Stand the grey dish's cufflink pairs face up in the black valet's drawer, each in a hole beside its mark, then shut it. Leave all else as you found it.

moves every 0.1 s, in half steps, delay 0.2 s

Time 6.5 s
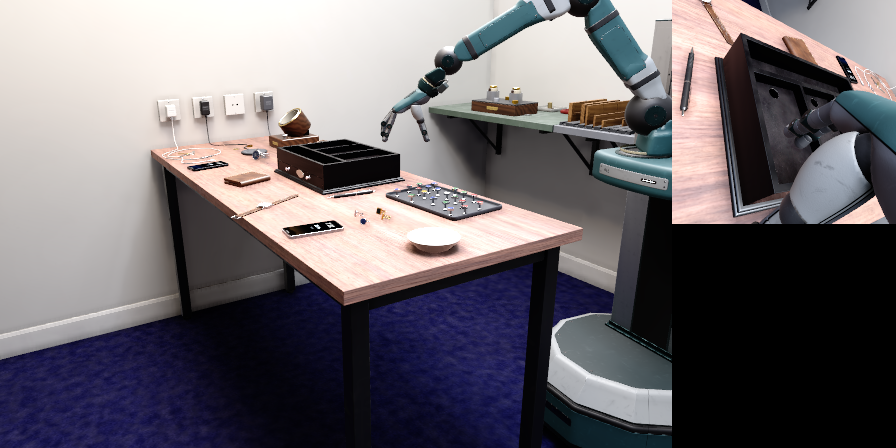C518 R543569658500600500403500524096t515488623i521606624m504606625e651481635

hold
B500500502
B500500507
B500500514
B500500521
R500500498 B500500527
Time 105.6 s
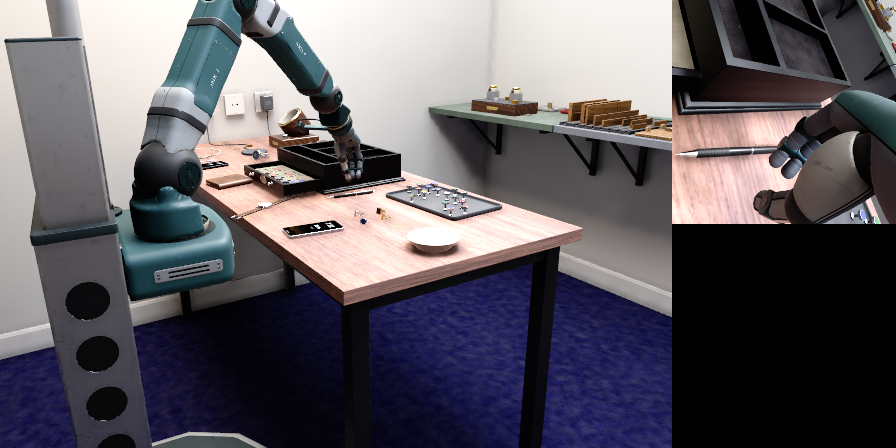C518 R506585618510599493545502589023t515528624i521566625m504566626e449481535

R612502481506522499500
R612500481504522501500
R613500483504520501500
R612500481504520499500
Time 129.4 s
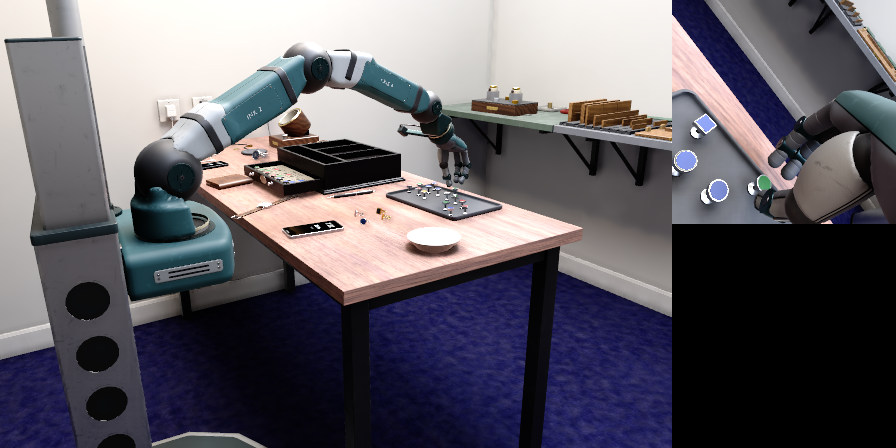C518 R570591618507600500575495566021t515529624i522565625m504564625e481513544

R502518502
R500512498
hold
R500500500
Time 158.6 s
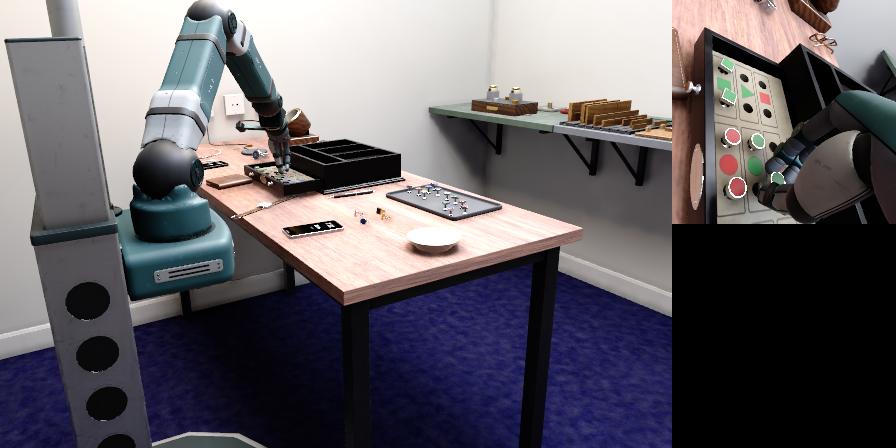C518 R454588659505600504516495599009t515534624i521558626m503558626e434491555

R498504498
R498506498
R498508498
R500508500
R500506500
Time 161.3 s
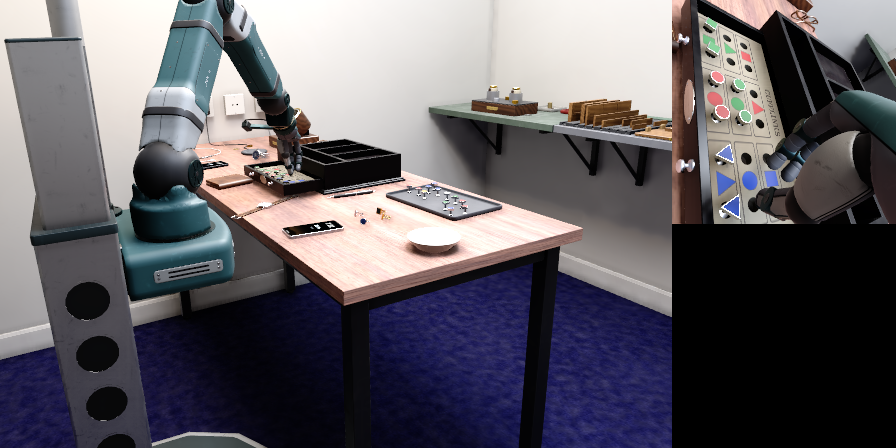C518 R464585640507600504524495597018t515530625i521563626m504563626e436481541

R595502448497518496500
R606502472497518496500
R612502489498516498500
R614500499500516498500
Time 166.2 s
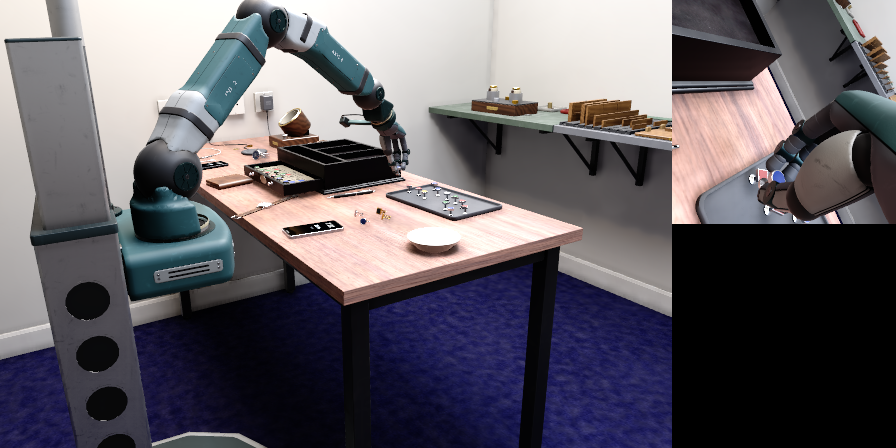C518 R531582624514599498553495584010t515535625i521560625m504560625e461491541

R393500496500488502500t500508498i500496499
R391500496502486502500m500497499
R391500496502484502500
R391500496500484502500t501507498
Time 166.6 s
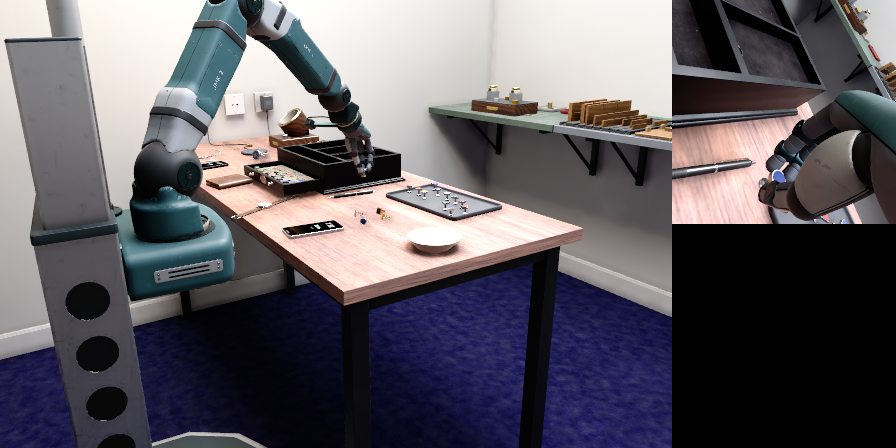C518 R508582623513599500545494589010t515535625i521560625m504560625e451483537

R390500502500484502500
R392500512500482502500
R399500533500482502500
R409500554500482502500
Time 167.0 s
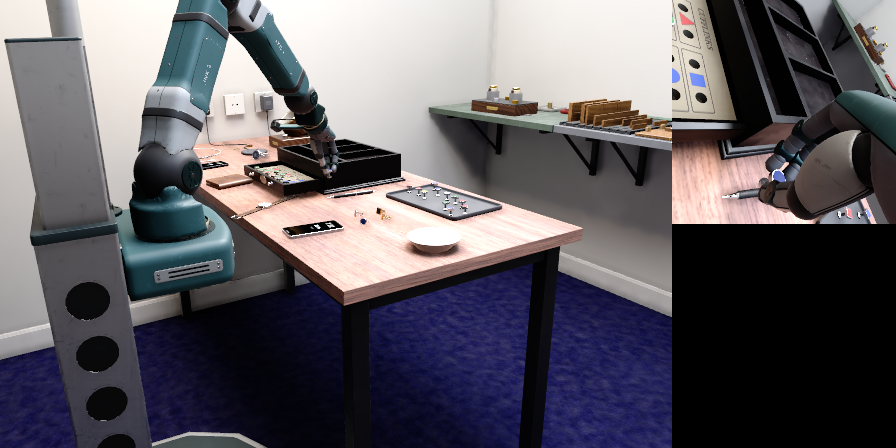C518 R485582623513599503534493594009t515536625i522560625m504560625e441477532

R421502574500482502500
R434500585502484502500
R442506586502486502500
R451512578502490502500
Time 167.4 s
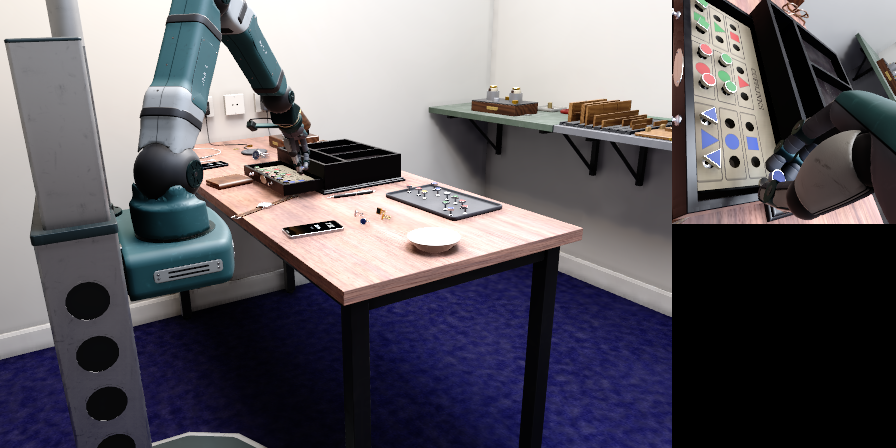C518 R468582636512599505521493597009t515536625i522560625m504560625e436478536

R469524549502494502500
R488532519
R496522503
R498510500
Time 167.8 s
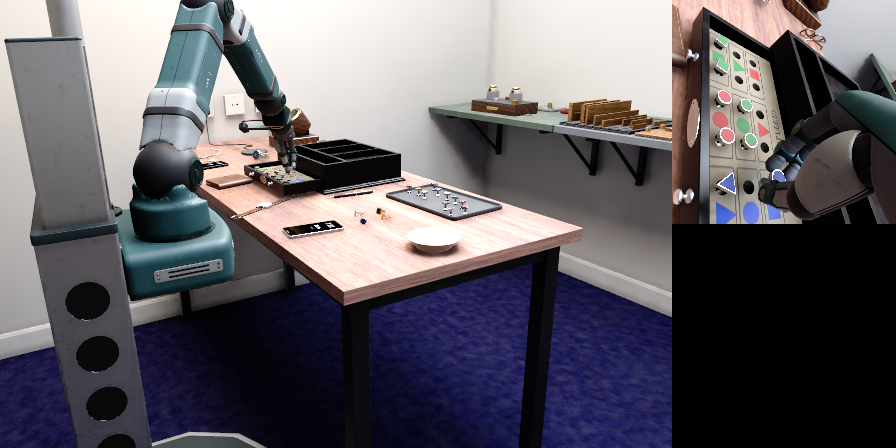C518 R460586649510599506515492599009t515536625i522560625m504560625e435484546

hold
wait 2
R498502498
R497506496
R498510498
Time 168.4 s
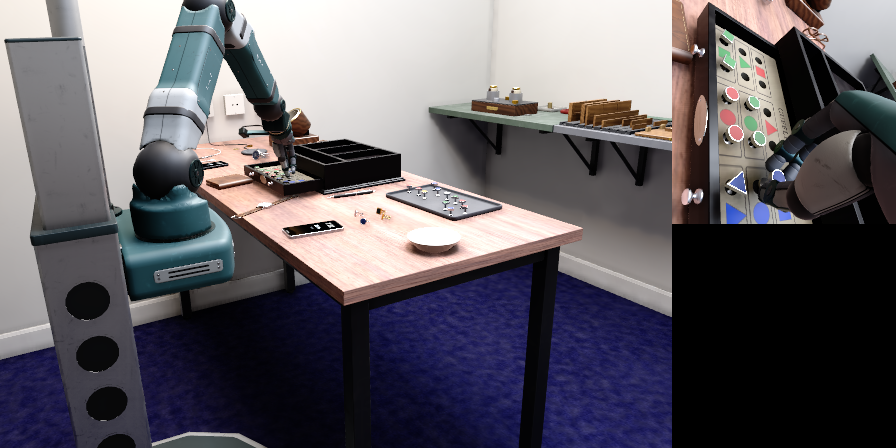C518 R459588649510599507515492599009t515536625i522560625m504560625e435485548

R500510500
hold
hold
hold
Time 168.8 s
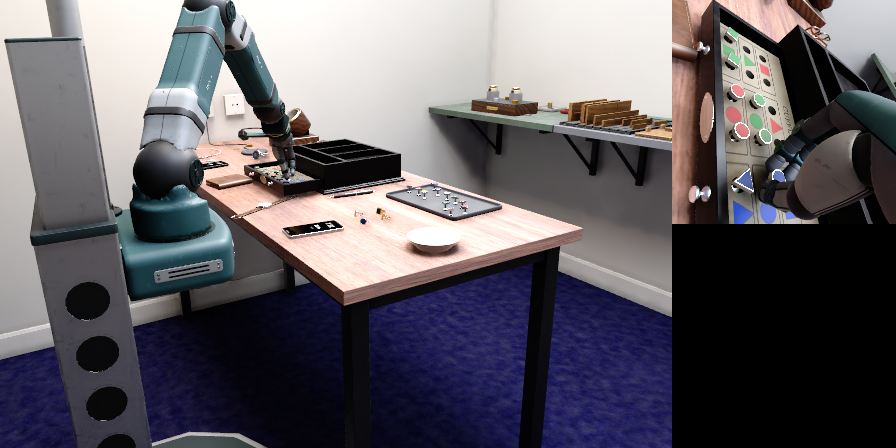C518 R459590649510599507515492599009t515536625i522560625m504560625e435486549

R500504500
R500508500t500505499
R500508498t500502500i500499500m500499500
Rt500499500i500501500m500501500
Rt500497500i500503500m500503500
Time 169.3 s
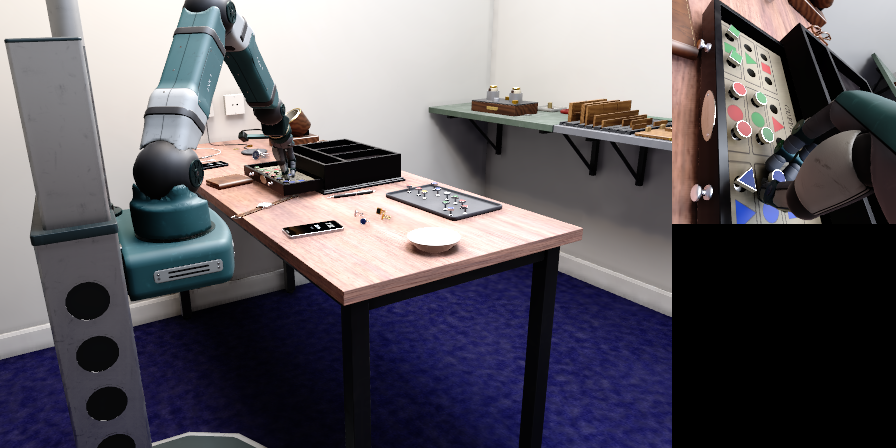C518 R459591649510599507515492599009t515535625i522560625m504560625e435486549

R500502500t500496500i500503500m500504500
Rt500496500
Rt500496500
Rt500496501m500499500
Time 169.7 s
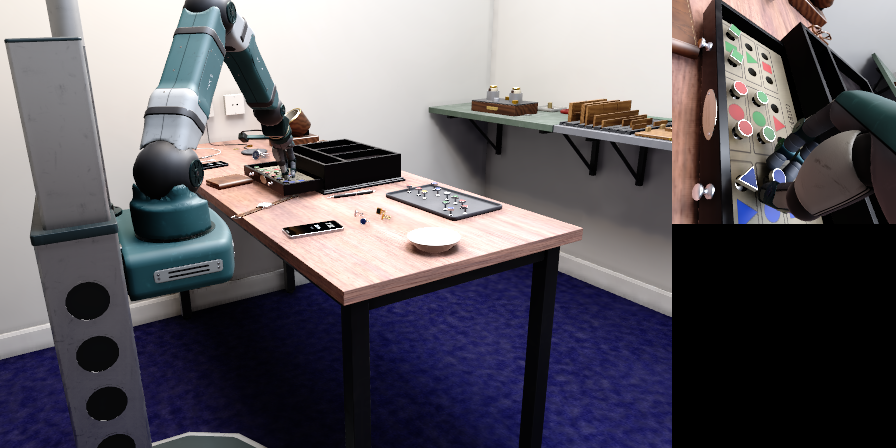C518 R459591649510599507515491599013t515535624i522563626m504563625e435486549

R500498498t500491501i500503500m500502500
R501478496t501490501
R508458488t501491500
R524462460500506500500t500498500i499501500
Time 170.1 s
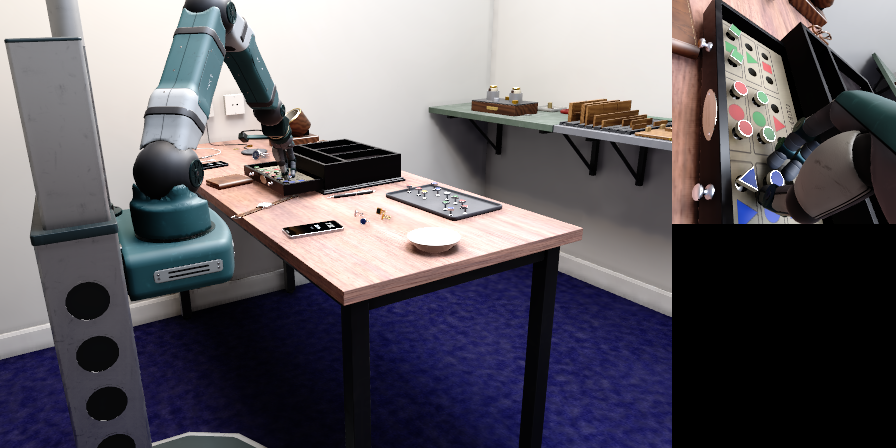C518 R459591649510599507515492599018t514532624i522564626m504564626e435486549

R543484430498512502500t500502500
R556496415498516502500t500503500
R562500416500518502500
R572500426500520502500
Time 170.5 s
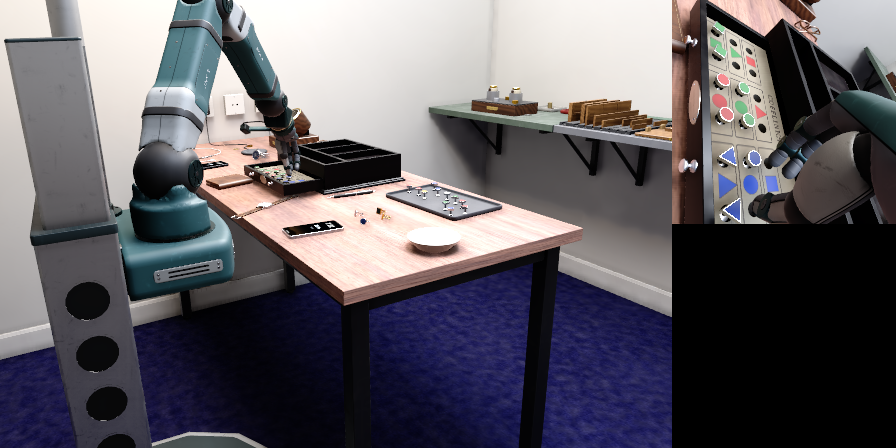C518 R464585640510599506519492598027t515525625i521567626m504566626e435481541

R585500439498522502500
R598502459498522500500
R605502476498522500500
R610500487498520500500
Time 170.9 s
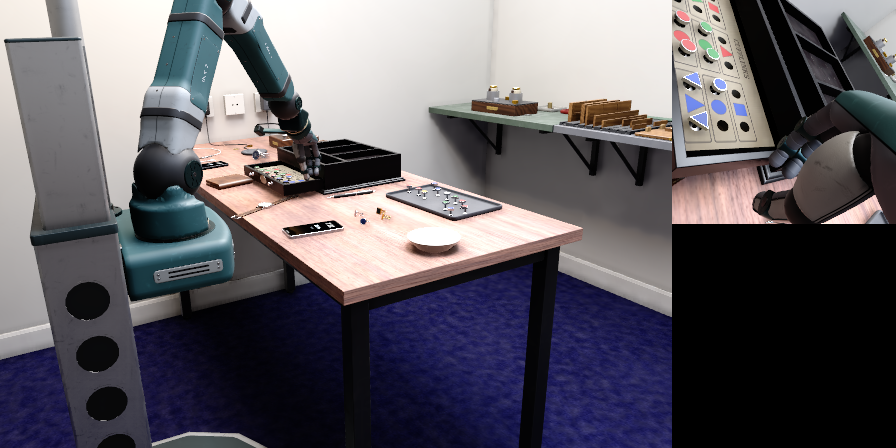C518 R478585625510599505534492594025t515527625i521567626m504566626e439477533

R611500491498520500500
R609500494500520500500
R609500494500518500500
R609500494500518500500
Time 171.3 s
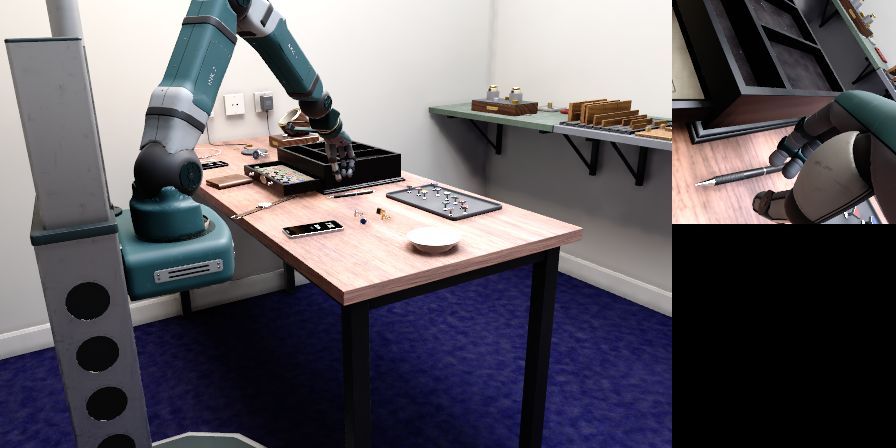C518 R500585621509600502548494588025t515527625i521567626m504566626e447480535

R607500494500516500500
R607500494500516500500
R609500494500516500500
R609500494502516500500
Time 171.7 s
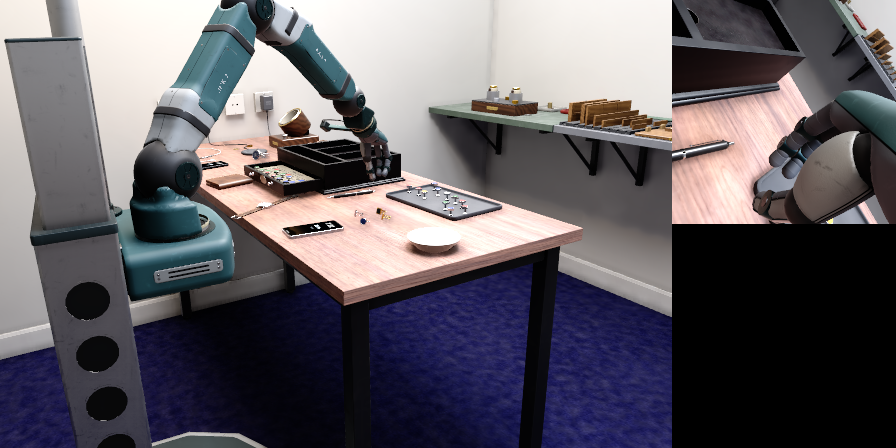C518 R523585620508600501559495580025t515527625i521567626m504566626e457486538

R607502494502514500500t500502499i500498499m500499499
R601506493500512500500t500502500m500498500
R589512494500512500500
R558522496
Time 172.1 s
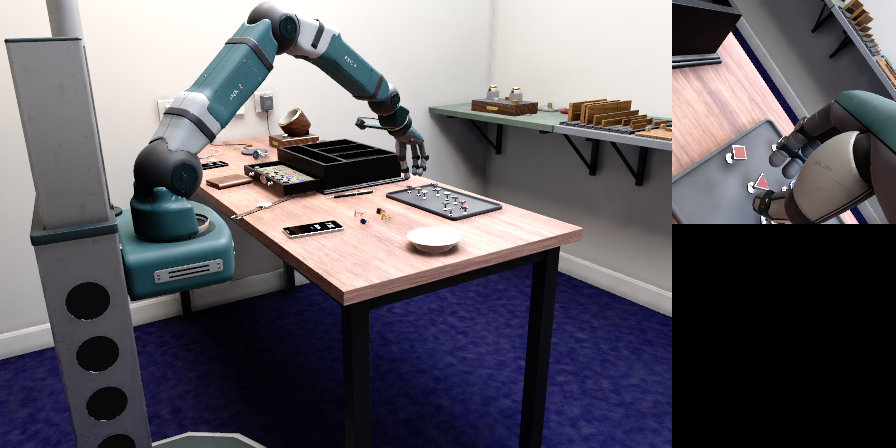C518 R546585620507600500568495573024t515527625i521566626m504566625e468495541

R528530496
R508520498
R502508498
hold
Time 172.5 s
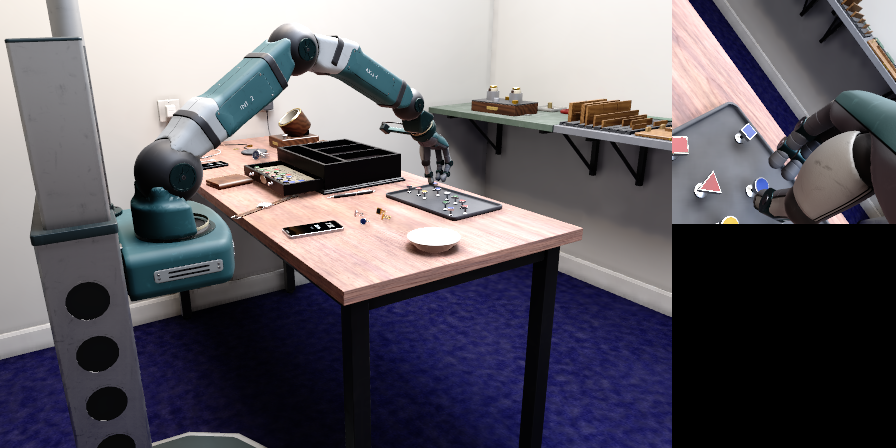C518 R559590619507600500572495569021t515529625i521565625m504565626e475505543

R500500500
hold
hold
R503510504
R505520505
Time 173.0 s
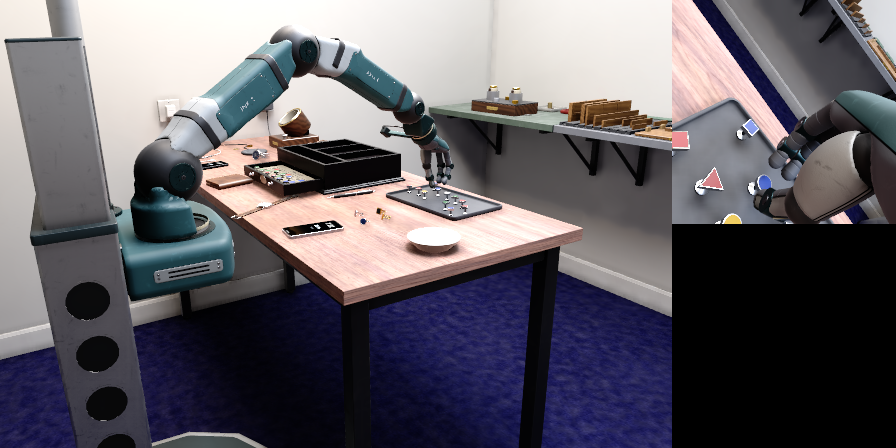C518 R559591619507600500572495569021t515529625i521565625m504564626e476505543

R505524503
R500520500
R500512500
R500504500
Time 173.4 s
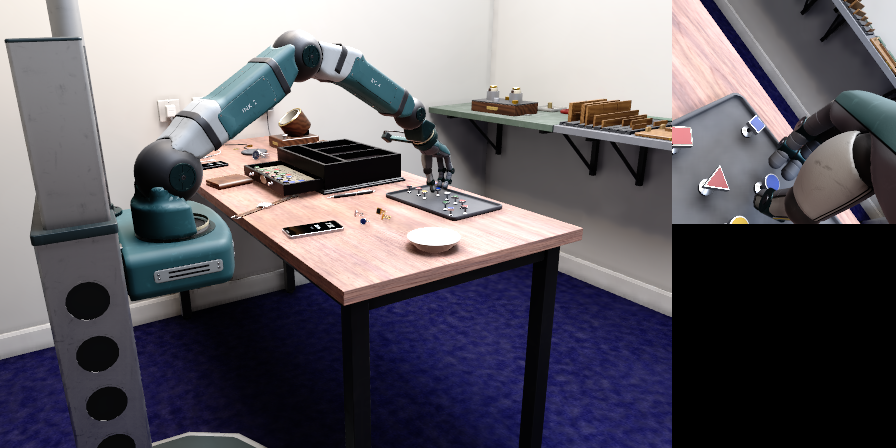C518 R560595619507600500572495569021t515529625i521565625m504564626e477507544

hold
Rt500506500i500497501m500494500
hold
Rt500506499i500496500m500494499
Rt500506500i500494500m500494500
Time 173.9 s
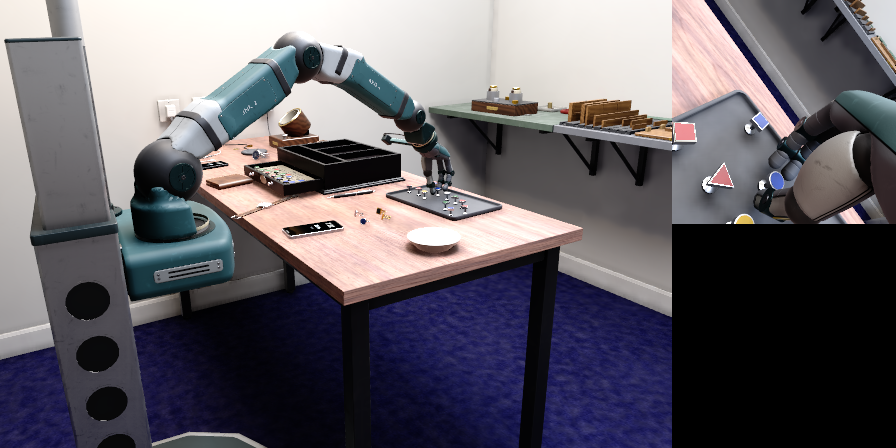C518 R560596619507600500572495569019t515530625i521564625m504563626e477508544

Rt499501500i500494500m500499500
Rt500503499i500498499
Rm501500499
Ri500500499
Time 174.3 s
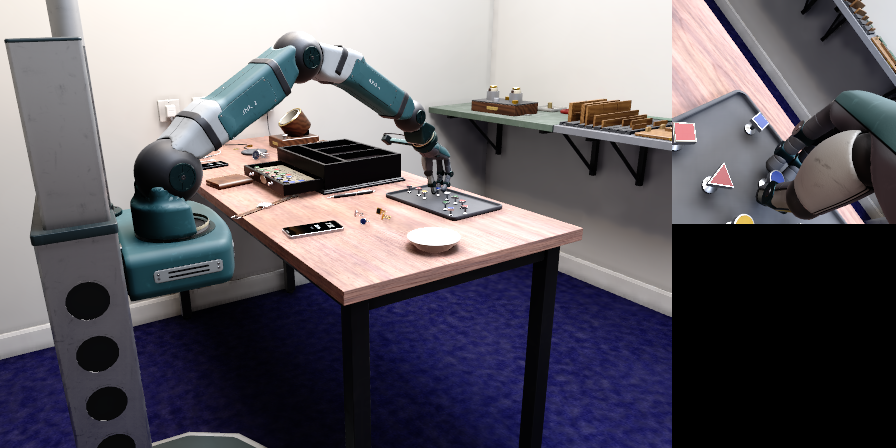C518 R560595619507600500572495569010t516534625i521560626m504558626e477508544

hold
hold
R500470500t500504499i500497499m500498499
R496442499t500505499
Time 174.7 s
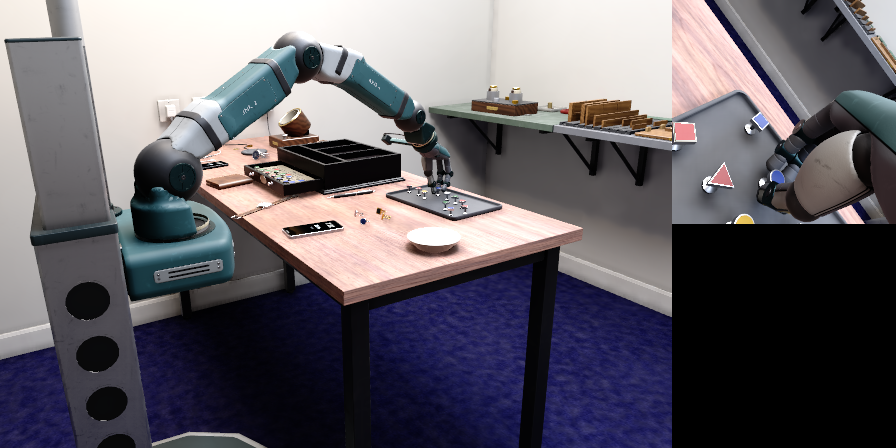C518 R560596619507600500572495569011t516534625i521561626m504559626e477508544

R469432500500498500500t500506498i500496499m500497499
R441444502500494502500
R415466503500492500500t501506498
R396488501500488500500
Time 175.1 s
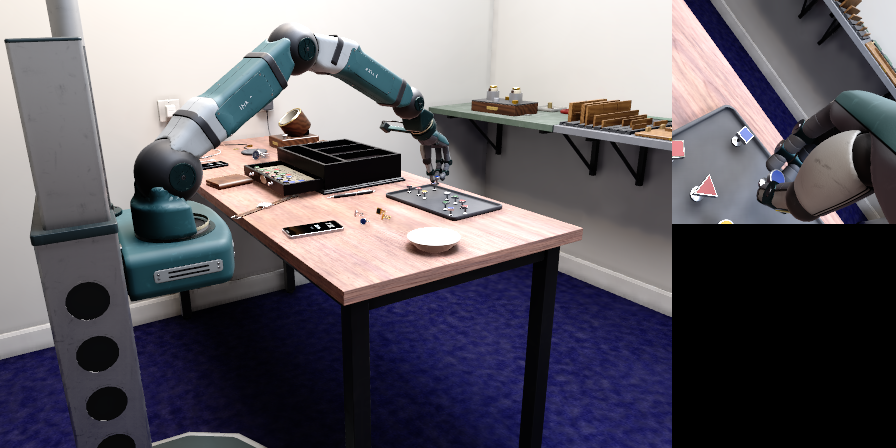C518 R557586619507600500571495570010t516535625i521560625m504559625e474502542

R386498503500486500500
R386500503498486502500t500507499i499496499m500497499
R387500505498486502500
R387500505500484500500t500507498
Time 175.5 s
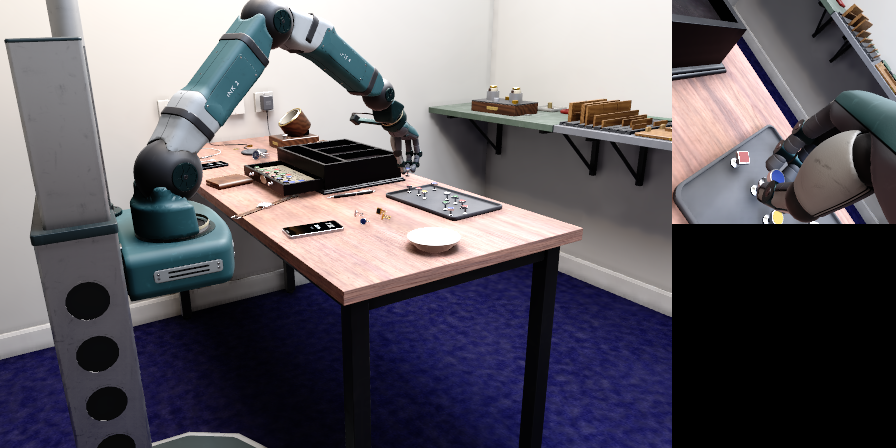C518 R537582620508600501565494576010t516535624i521560625m504558626e462490539

R387500505500484500500
R387500505498484502500
R385500506498482502500
R385500506500480500500
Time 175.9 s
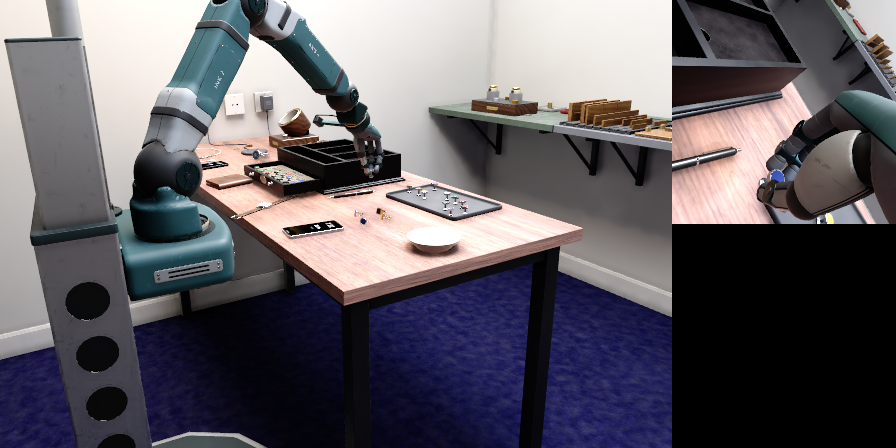C518 R513582620507600502556494583009t516535625i521560626m504558626e451482535

R386500509500480500500
R387500517498480502500
R393500536498478502500
R404500557500478500500
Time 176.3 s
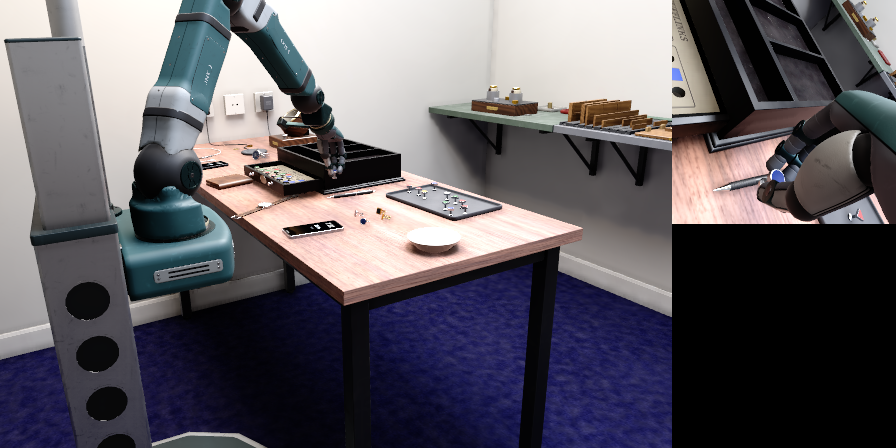C518 R489582622507600503544494590009t516535624i521560626m504558626e441477532

R421506574500482502500
R441510580500486502500
R464524554500490500500
R484534524
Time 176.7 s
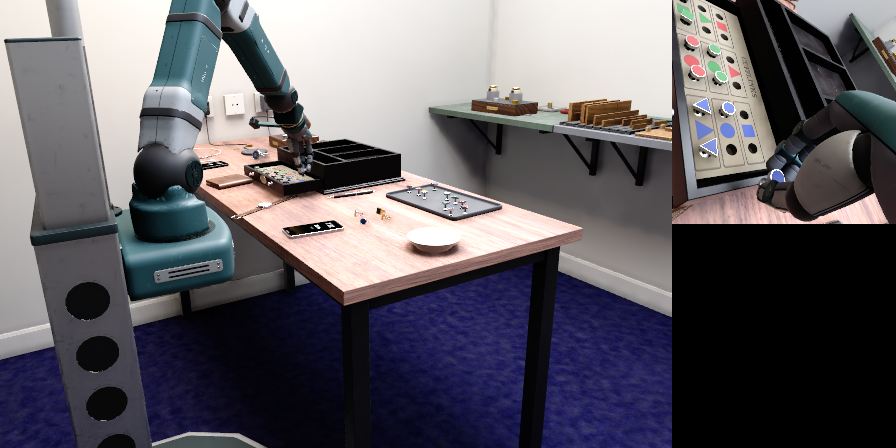C518 R469582632506600503530495595009t516535624i521560626m504558626e436478536

R495524505
R498510500
hold
hold
